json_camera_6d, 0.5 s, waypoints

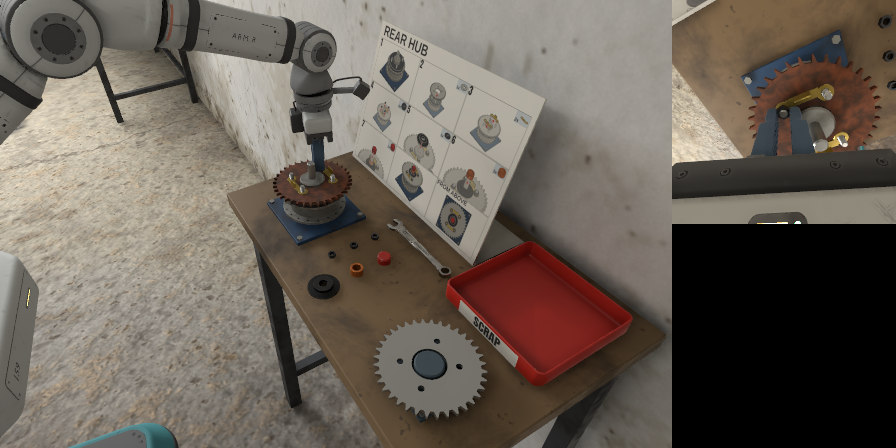R -35 -121 930, 4 76 65, 17 63 -75, 12. Base. Camera 605, -4 -76 -65
{"arm": {"position": [-0.035, -0.121, 0.930], "rotation": [0.984, -0.141, 0.106, 0.172, 0.635, -0.753], "gripper": 0.012}, "base": [0.000, 0.000, 0.000]}

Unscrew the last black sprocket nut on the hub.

{"arm": {"position": [-0.033, -0.123, 0.931], "rotation": [0.932, 0.207, -0.296, -0.360, 0.618, -0.699], "gripper": 0.027}, "base": [0.000, 0.000, 0.000]}
